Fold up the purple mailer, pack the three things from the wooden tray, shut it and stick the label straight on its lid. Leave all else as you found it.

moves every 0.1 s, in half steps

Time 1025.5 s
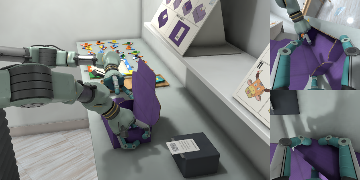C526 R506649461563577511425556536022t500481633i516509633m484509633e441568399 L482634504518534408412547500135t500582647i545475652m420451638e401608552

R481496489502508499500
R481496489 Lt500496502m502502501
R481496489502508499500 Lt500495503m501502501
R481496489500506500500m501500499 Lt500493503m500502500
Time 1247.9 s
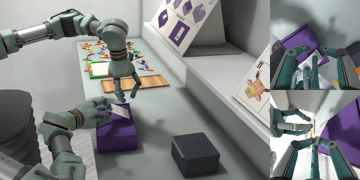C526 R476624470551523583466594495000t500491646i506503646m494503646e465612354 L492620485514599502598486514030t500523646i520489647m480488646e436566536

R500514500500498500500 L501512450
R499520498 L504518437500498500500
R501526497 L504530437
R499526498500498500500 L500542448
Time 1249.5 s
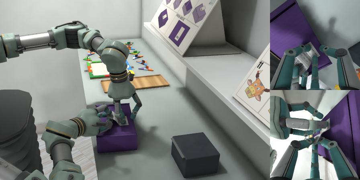C526 R477630470550523584466594494000t500491646i506503646m494503646e463616353 L493634473514599502598486515030t500523646i520489646m480489646e441575528

L498506501
hold
hold
Rt500505497i494496496m507496496 Li500499501
Rt500499500i499500500m500499500 Lm498500502
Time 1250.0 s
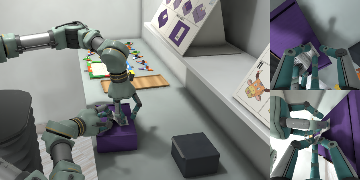C526 R477630470550523584466594494000t500491646i506503646m494503646e463616353 L493634473514599502598486515030t500523646i520489646m481489646e441575528

Rt500498500i501501500m499501500
Rt500498500i502501500m498501500 Lm498499502
Rt500497499i503502499m497502499 Li500498501
Rt500494500i507504500m493504500 Lm497499502
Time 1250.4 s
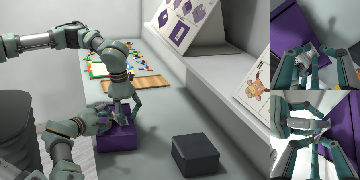C526 R476630470550523584466594495005t500487646i508505646m492505646e463616353 L493634473514599501598486515029t500523646i520489646m481489646e441575528

Rt500495500i509505500
Ri509505501
Ri508504501m497502500
Ri507503502
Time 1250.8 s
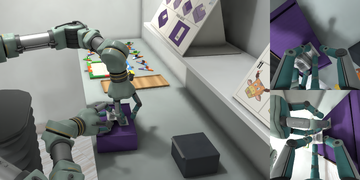C526 R476630470550523584466594494018t500483646i515510646m485508647e463616353 L492634473514599501598486515029t500523646i519489646m480489647e441575528

R497498499
R494496496 Li502498502
R484494495i503500501 Lm497498501
R472492494i501499500
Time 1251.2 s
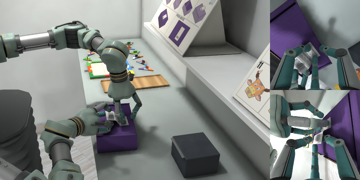C526 R475630470550523584466594494021t500483646i519511647m485509647e463616353 L493634473514599502598486515030t500523646i519489646m480489647e441575528

R461492495i497498500
R453492495i496498499
R450494494 Li503498502
R452492493 Lm498498501
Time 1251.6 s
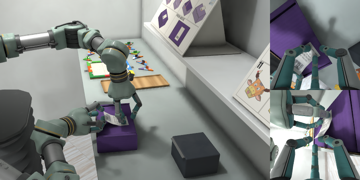C526 R469629469550523584466594494019t500483646i516509646m485509647e462618354 L493634473514599502598486515030t500523646i519488646m480489647e441575528

R466492486i499500500 L499504498
R487490471e496484471 L497498499
R516488447e491462435 L493494499i504498502
R539482422 L481490498i503499501
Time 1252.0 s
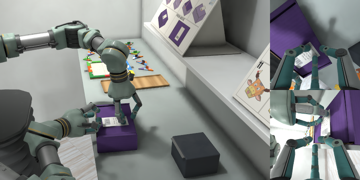C526 R467628464550523584466594495019t500483646i515509647m485509647e461618351 L492634473514599502598486515031t500523646i520488647m479488647e441575528

R549480403 L466490495
R553474392 L453496492m500500499
R547472386 L454504494i499501499m501501499
R542470384 L467512497m502501499
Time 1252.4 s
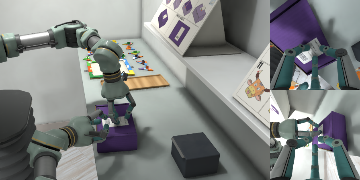C526 R475625448550523584466594494019t500483646i515509647m485509647e455607332 L486634472514599502598486515032t500523646i521488647m479488647e440575530

R534470382 L482514500
R524470380 Li499500500
R514472387 L496504500
R505476403 L498496501
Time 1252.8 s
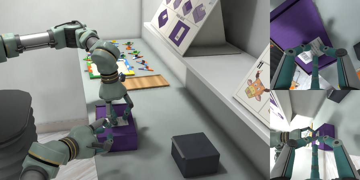C526 R479620429550523584466594494019t500483646i515509647m485509647e442597313 L485634472514599502598486515030t500523646i521491646m480489646e440576531

R500482430 L488492499
L472488498i499497501
L457490495i499497500
L448496495i500499500
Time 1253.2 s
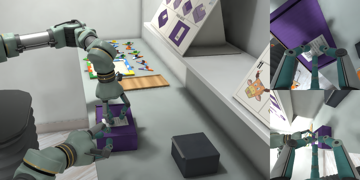C526 R480619422550523584466594494019t500483646i515509647m485509647e433592306 L481633471514599502598486515030t500523646i519487647m480488646e439575532

L454506494i500501500
L470512498
L484514499
hold
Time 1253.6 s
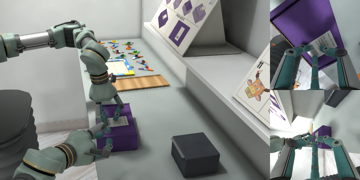C526 R479619422550523584466594495019t500483646i515509647m485509647e433592306 L477635471514599502598486515029t500523646i520490646m480489646e439576533

hold
R498498501
Li501498500
Li501497501
hold
Lm499498501
Li500496501
hold
Lm499498502
Li501495502
hold
R499498503 Lm498497502
hold
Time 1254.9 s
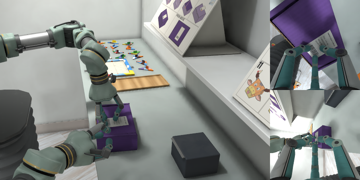C526 R480619422550523584466594495019t500483646i515509647m485509647e433592306 L477635471514599502598486515029t500523646i520489646m481489647e439576533

hold
L497492504m497497501
L496478509
L494458528
